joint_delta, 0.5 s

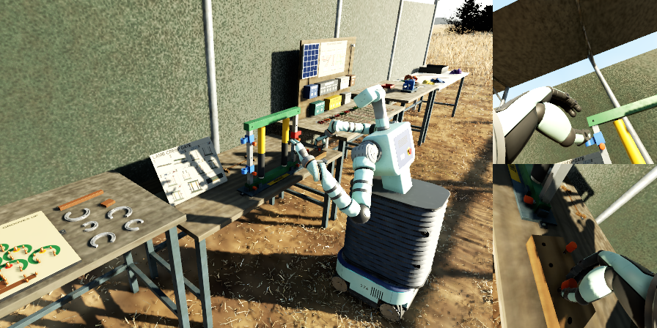R joints 63 63 -38 108 83 -78 45, 598 -190 76, 0 0 -100, 87 50 0, 15, tips 13 25 105, 20 52 106, 5 54 105. L joints -7 37 78 123 135 -49 -5, 351 511 354, 90 -39 -22, -33 -24 -91, 33, tips 13 -17 104, 20 -62 105, 6 -62 105. Torso joints 101. Base. Camera -431 1655 883, 63 -66 -41, -73 -68 -2

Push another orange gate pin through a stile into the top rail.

R501501500499502500499485t501512496i499495498m500495498 L500500500500500500500501t500500500i500501500 B500500500
